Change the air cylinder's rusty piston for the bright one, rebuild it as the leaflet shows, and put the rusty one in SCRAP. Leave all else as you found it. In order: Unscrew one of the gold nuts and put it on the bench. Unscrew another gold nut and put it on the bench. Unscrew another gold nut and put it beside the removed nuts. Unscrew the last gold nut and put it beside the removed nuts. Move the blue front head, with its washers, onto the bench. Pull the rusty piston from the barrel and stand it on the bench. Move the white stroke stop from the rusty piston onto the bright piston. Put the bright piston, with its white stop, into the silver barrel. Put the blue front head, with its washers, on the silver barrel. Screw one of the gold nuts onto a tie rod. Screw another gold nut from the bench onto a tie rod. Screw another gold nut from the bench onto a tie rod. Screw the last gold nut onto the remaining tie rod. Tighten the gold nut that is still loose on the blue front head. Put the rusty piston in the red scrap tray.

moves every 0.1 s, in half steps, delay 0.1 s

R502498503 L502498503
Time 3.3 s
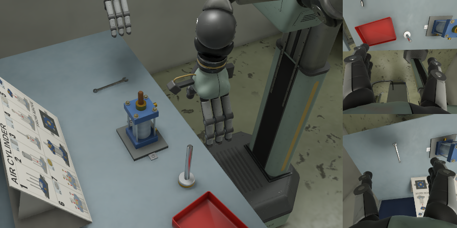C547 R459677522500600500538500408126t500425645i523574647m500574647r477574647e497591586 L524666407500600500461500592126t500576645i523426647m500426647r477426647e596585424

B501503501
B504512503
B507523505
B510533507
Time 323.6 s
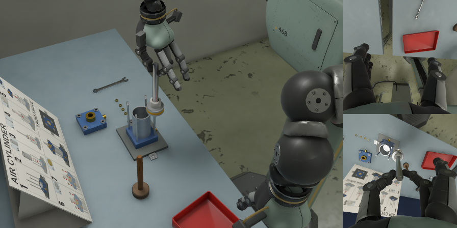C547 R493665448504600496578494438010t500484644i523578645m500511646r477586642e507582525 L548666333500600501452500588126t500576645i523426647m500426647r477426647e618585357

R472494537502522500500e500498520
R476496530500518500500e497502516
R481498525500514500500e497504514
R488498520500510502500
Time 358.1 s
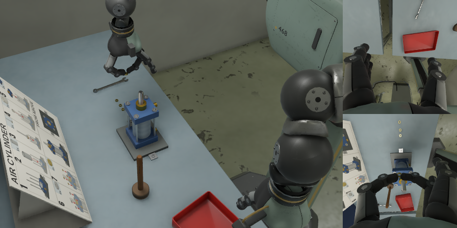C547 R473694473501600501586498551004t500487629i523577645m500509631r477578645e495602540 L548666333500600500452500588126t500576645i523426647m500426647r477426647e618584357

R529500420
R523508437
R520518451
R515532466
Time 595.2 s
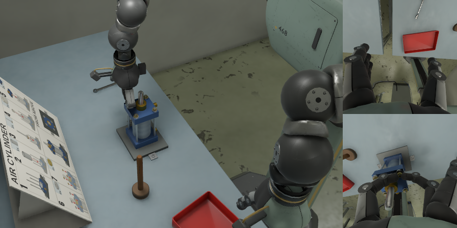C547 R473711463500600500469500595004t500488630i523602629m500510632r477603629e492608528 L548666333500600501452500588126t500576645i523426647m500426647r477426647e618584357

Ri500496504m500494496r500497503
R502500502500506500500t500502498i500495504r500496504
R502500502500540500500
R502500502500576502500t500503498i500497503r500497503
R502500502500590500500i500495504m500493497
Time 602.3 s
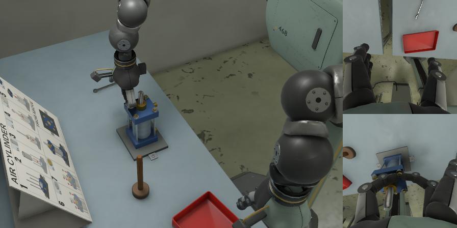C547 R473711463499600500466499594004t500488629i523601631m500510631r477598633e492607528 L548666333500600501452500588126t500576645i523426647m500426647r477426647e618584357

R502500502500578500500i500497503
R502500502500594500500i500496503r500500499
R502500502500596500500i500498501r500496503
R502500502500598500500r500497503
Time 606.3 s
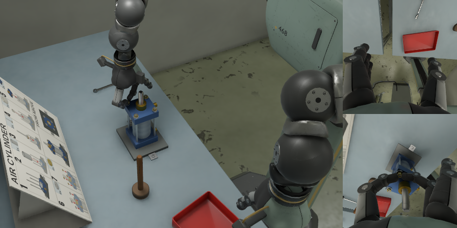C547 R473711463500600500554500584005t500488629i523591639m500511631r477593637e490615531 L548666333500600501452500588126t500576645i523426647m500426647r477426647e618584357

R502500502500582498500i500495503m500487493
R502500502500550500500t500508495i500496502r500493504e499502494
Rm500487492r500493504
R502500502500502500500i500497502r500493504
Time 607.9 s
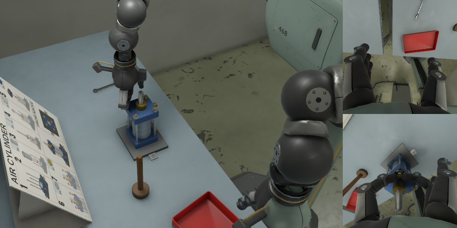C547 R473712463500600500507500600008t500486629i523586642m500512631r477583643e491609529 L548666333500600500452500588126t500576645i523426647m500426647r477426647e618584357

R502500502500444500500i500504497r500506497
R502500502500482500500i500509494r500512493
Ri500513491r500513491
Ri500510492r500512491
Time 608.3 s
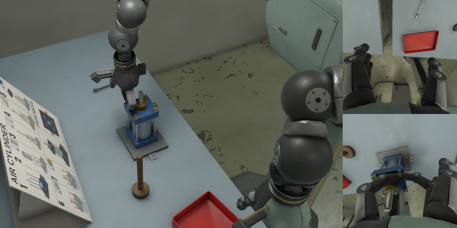C547 R473712463500600500464500593008t500486629i523589639m500512631r477589640e492608528 L548666333500600501452500588126t500576645i523426647m500426647r477426647e618584357

R502498502t500502500i500509493m500498500r500510492
Rt500505500m500495500
Rm500495500
Rt500500499m500499499
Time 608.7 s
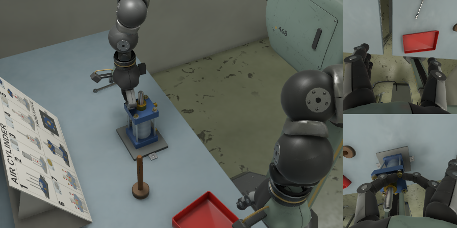C547 R473711463500600500464500593006t500488629i523601630m500511631r477602630e492608528 L548666333500600501452500588126t500576645i523426647m500426647r477426647e618584357

Rt500502498i500499501m500494496r500498501
Ri500496504r500495504
R502500502500506500500t500503498i500495504r500494505
R502500502500542500500
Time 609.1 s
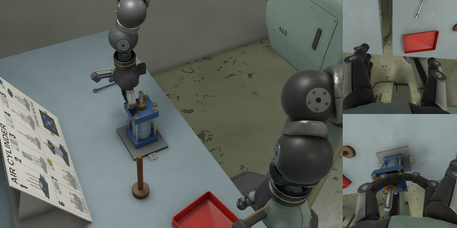C547 R473711463500600500465500593004t500488629i523601630m500510631r477600631e492608528 L548666333500600501452500588126t500576645i523426647m500426647r477426647e618584357

R502500502500578500500r500495504
R502500502500594500500r500496503
R502500502500598500500i500503498
R502500502500600500500
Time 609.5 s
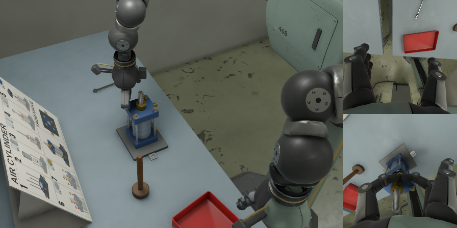C547 R473711463500600500513500599004t500488629i523593637m500510631r477594636e490612530 L548666333500600501452500588126t500576645i523426647m500426647r477426647e618584357

R502500502500598500500
R502500502500598500500i500501499m500494497r500498502e496512497
R502500502500592500500t500504498m500493496r500496502e502494492
R502500502500556500500i500499501m500492496r500497502
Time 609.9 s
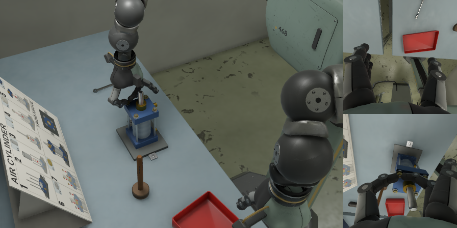C547 R473711463500600500577500563004t500488629i523596635m500510630r477593637e489616531 L548666333500600501452500588126t500576645i523426647m500426647r477426647e618584357

hold
R502500502500502500500t500506497i500499500m500491495r500496502
hold
Rt500505498i500499501m500492496r500497502
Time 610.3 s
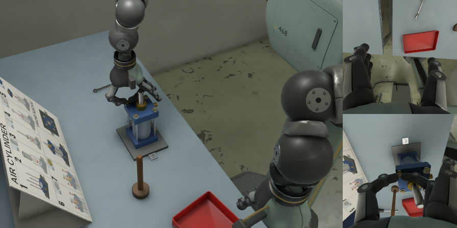C547 R473711463500600500591500542004t500488629i523593637m500510630r477589639e490615531 L548666333500600501452500588126t500576645i523426647m500426647r477426647e618584357

R502500502500498500500t500502499m500497499r500502499
R502500502500488500500t500499500i500501499m500501500r500504498
R502500502500452500500
R502500502500412500500t500498500e504484491
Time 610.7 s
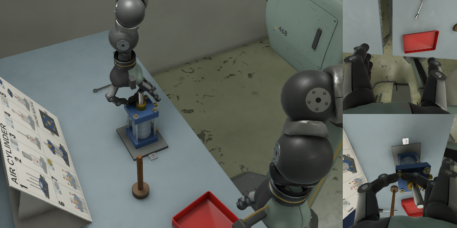C547 R473711463500600500589500546004t500488629i523593637m500510631r477588640e490614531 L548666333500600501452500588126t500576645i523426647m500426647r477426647e618584357

R502498502500394502500t500499500m500501500
R502498502498392502500
R502498502498392500500e507480485
R502498502500392500500
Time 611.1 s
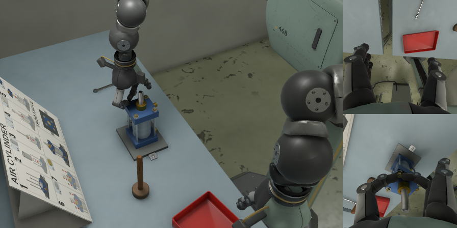C547 R473711463500600500535500594007t500487629i523589640m500512631r477590639e491611530 L548666333500600501452500588126t500576645i523426647m500426647r477426647e618584357

R502498502500390502500r500504497e502496492
R502500502500398500500i500511492r500508494
R502500502500438500500r500508494
R502498502500478500500i500509493
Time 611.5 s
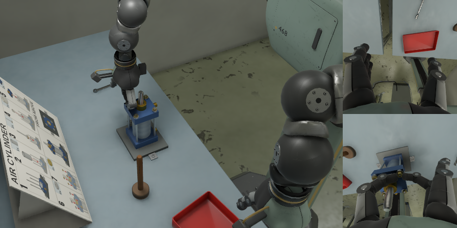C547 R473712463500600500457500590007t500487628i523590639m500512631r477594636e492608528 L548666333500600501452500588126t500576645i523426647m500426647r477426647e618584357

hold
Ri500503497
Rt500501500i500505495m500498500r500504497
Rt500505500m500495500
Rm500499500
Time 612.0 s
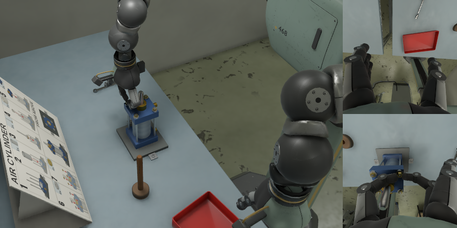C547 R473711463500600500448500586007t500487628i523597634m500511631r477601631e492607528 L548666333500600501452500588126t500576645i523426647m500426647r477426647e618584357

Rt500501500m500498499
Rt500502498i500503497m500494496r500498501
Ri500502499r500497503
R500500502500506500500t500503498i500501499m500493497r500495504
R502500502500538500500i500500499m500493497r500494505
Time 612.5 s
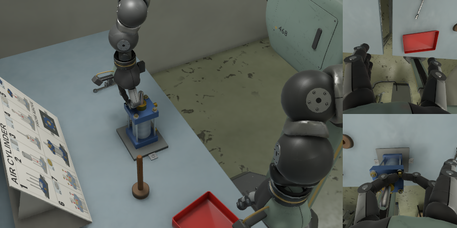C547 R473711463500600500448500586005t500488629i523597634m500511631r477600631e492607528 L548666333500600501452500588126t500576645i523426647m500426647r477426647e618584357

R502500502500570500500t500504498i500498502
R502500502500584500500i500494505m500492496r500494504
R502500502500588500500t500505497i500493505m500491495r500495503
R502500502500588500500i500496503m500490495r500495503
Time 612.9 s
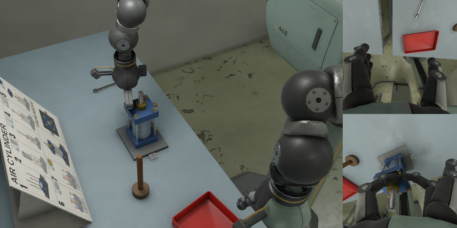C547 R473711463500600500490500599005t500488629i523596635m500511631r477594636e491610529 L548666333500600501452500588126t500576645i523426647m500426647r477426647e618584357

R502500502500588500500t500506496i500498501m500490494r500494504
R500500502500588500500t500507496i500497502m500489494r500493504e496514499
R500500502500588500500i500496503m500488493r500493504
R502500502500588500500i500495503m500487493r500494503
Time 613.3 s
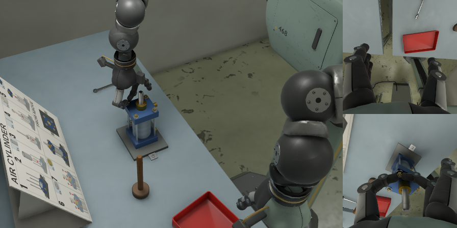C547 R473711463500600500554500584005t500488629i523591639m500511631r477587641e490614531 L548666333500600501452500588126t500576645i523426647m500426647r477426647e618584357

R502500502500582500500t500508495i500497502r500495503e501496496
R501500504500550500500
R501500504500518500500i500498501r500497501
hold
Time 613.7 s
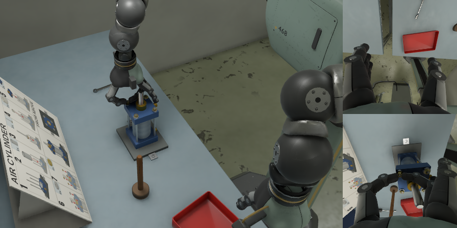C547 R473711463499600500590501543005t500488629i523587641m500511631r477581644e490614531 L548666333500600501452500588126t500576645i523426647m500426647r477426647e618584357

hold
R501500504500498500500t500506496m500490494
R502500502500490500500t500502499m500496498r500500501
R502500502500456500500t500499500i500501500m500501500r500501500
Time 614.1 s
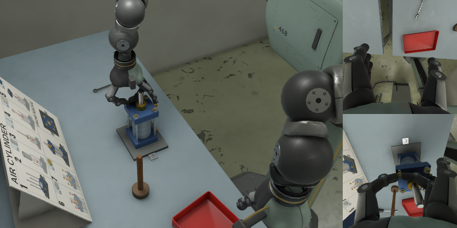C547 R473711463500600500590500544005t500488629i523584643m500511631r477579644e490614531 L548666333500600501452500588126t500576645i523426647m500426647r477426647e618584357

R502500502500420502500e504484489
R500500502498404502500t500499500
R502498502500400500500t500499500m500501500
R502498502500402500500i500501499
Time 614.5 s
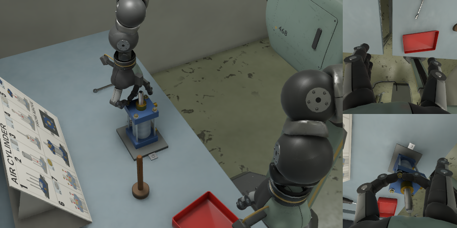C547 R473712463500600500550500587007t500487629i523586642m500512631r477580644e491611530 L548666333500600501452500588126t500576645i523426647m500426647r477426647e618584357

R502498500500404502500i500503498m500501500r500501499e507480487
R502498500498402502500i500507495r500510494e503492495
R502498502500408500500
R501500504500444500500
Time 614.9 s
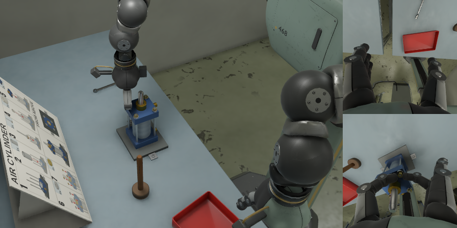C547 R473712463500600500479500598008t500486629i523587642m500513631r477585641e492608529 L548666333500600501452500588126t500576645i523426647m500426647r477426647e618584357

R502498502500482500500r500506496
Ri500513490r500508495
R502498500500500500500r500510493
Ri500509493m500499499r500508494
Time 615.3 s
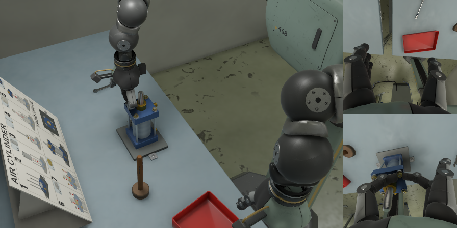C547 R473712463500600500463500593008t500486629i523593638m500513631r477595635e492607528 L548666333500600501452500588126t500576645i523426647m500426647r477426647e618584357

R502498502t500501500i500508493m500498499r500506495
Rt500505500m500495500
Rm500495500
Rm500501500
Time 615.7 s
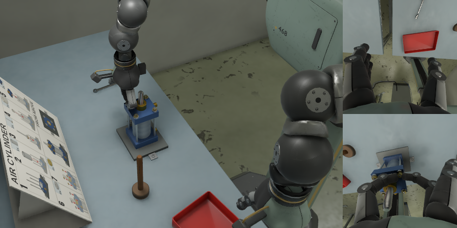C547 R473711463500600500463500593005t500488629i523599633m500511631r477602630e492607528 L548666333500600501452500588126t500576645i523426647m500426647r477426647e618584357

Rt500501499i500503497m500496498
Rt500502498i500501499m500494496r500497503
R502500502500506500500i500499500r500495504
R502500502498542500500i500499501m500493497
R502500502498580500500m500494497r500497503
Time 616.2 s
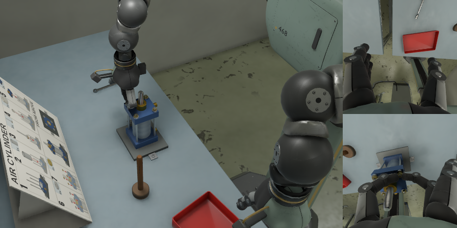C547 R473711463500600500465500594004t500489629i523597634m500511631r477600631e492607528 L548666333500600501452500588126t500576645i523426647m500426647r477426647e618584357

R502500502500596500500t500503498i500501499r500495503
R502500502500598500500
R502500502500600500500t500504497i500499501m500493496r500495503
R502500502500598498500i500496503m500492496r500496503
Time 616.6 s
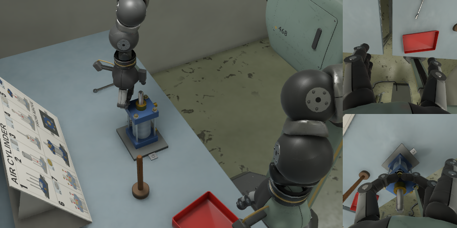C547 R473711463499600499531501595004t500488629i523596634m500510631r477594636e490612530 L548666333500600501452500588126t500576645i523426647m500426647r477426647e618584357

R502500502500598498500
R502500502500592500500t500506496m500491495r500495503e496514497
R500500502500558500500i500497502m500490495r500494504
R502500502500518500500t500507496i500496503m500489494r500494504
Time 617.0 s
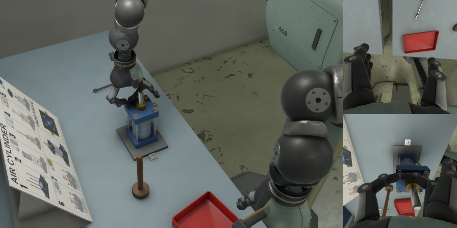C547 R473711463500600500587500550004t500488629i523593637m500510630r477589639e489616531 L548666333500600501452500588126t500576645i523426647m500426647r477426647e618584357

Ri500495503r500494503
R502500502500500500500t500508495m500488493
Rr500496502
Rt500506496i500498501m500491495
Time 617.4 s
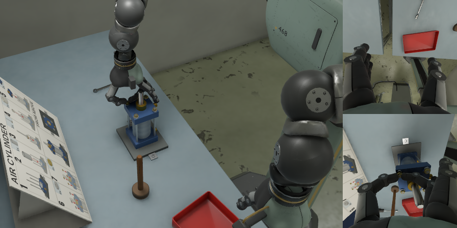C547 R473711463500600500591500542004t500488629i523588640m500510630r477582643e489616531 L548666333500600501452500588126t500576645i523426647m500426647r477426647e618584357

R502500502500498500500t500502499i500501500m500497499r500500501
R500500502500488500500t500499500m500501500r500501499
R500500502500450500500r500501499
R502500502500412502500t500498500m500501500
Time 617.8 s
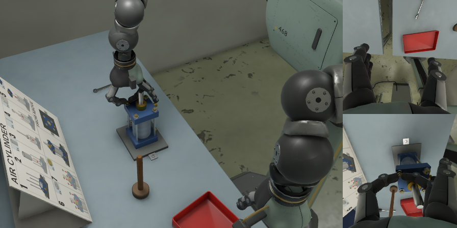C547 R473711463500600500586500550005t500488629i523589640m500511630r477582644e489616531 L548666333500600501452500588126t500576645i523426647m500426647r477426647e618584357

R502500502500394502500i500501499
R502500502500392500500e506476489
R502498502500390500500i500500499
R502498500500390500500i500501499
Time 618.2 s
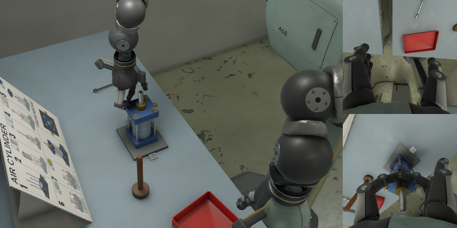C547 R473712463500600500524500597007t500486629i523586642m500512630r477582643e490612530 L548666333500600500452500588126t500576645i523426647m500426647r477426647e618584357

R502498500500390500500i500506496r500505498
R502498502498400500500
R502498502498438500500
R502500502500476500500i500502498
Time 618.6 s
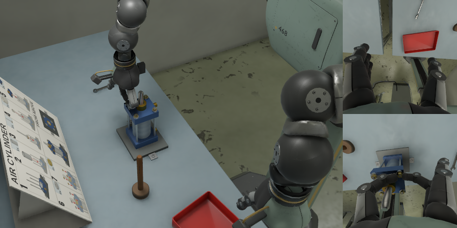C547 R473711463500600500450500587007t500486629i523588641m500512631r477587641e492608528 L548666333500600501452500588126t500576645i523426647m500426647r477426647e618584357

Ri500502498
Ri500502499
Rt500501500i500516488r500515488
Rt500505500
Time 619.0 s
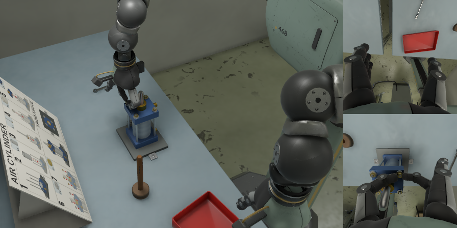C547 R473712463500600500446500584007t500487629i523587641m500512630r477588640e492608528 L548666333500600501452500588126t500576645i523426647m500426647r477426647e618584357

hold
Rt500499500
Rt500501498i500501499m500494497r500500501
Ri500498502r500498502
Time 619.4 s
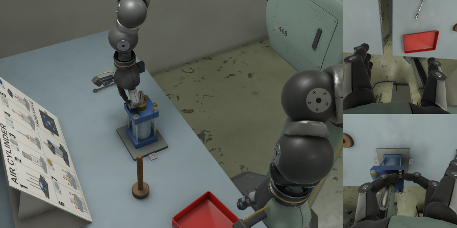C547 R473712463500600500446500584006t500488629i523602630m500512631r477602629e492608528 L548666333500600501452500588126t500576645i523426647m500426647r477426647e618584357

R502498502500506500500t500502499i500496503r500495504
R502498502500538500500t500503499i500496504r500494505
R502498502500572500500t500504498i500496503m500494497r500494505e496512501
R502500502498586500500i500494505r500494504
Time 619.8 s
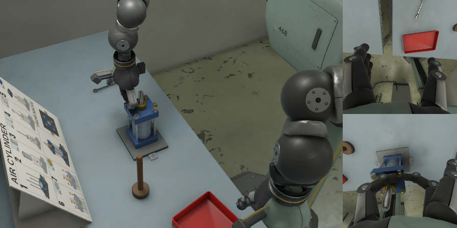C547 R473711463500600500465500594005t500488629i523598633m500511630r477597634e492609528 L548666333500600501452500588126t500576645i523426647m500426647r477426647e618584357

R502500502500586500500t500505497i500494504m500493496r500494504
R502500502500586500500i500495504m500492496r500494504
R502500500500588500500t500506497i500497502m500491496r500494504
R502500500500588500500i500496503m500490495r500493504e496514499
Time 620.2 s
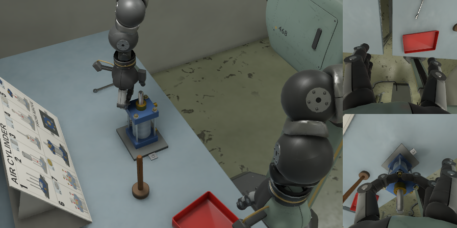C547 R473712463500600500530500595005t500488629i523592638m500511630r477590639e490612530 L548666333500600501452500588126t500576645i523426647m500426647r477426647e618584357

R502500502500588500500t500507496i500498501m500489494r500494503
R502500502500588500500i500497502m500488494r500494503
R502500502500580498500t500508495r500495503
R502500502500550500500i500496502r500496502
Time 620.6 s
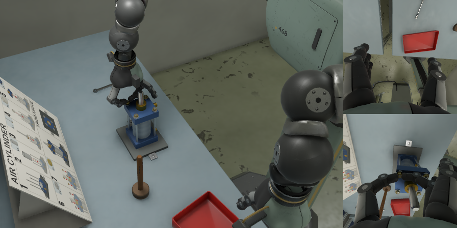C547 R473712463500600500582500557005t500488629i523589640m500511630r477582643e489616531 L548666333500600501452500588126t500576645i523426647m500426647r477426647e618584357

R502500500500518500500
Ri500497502r500497501
Ri500496502
Rt500506496m500491495r500498501
